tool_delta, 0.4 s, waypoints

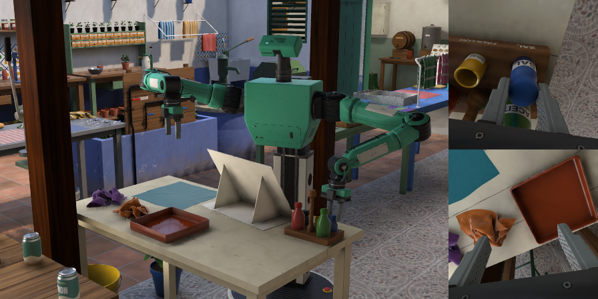R -218 510 2375, 1 100 1, 52 0 -85, 79. L 428 803 2157, -7 99 -8, 72 0 -69, 32. Base. Camera 887, 0 24 97, 100 1 0

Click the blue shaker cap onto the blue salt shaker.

R500500500 L499500502500503500490 B500500500
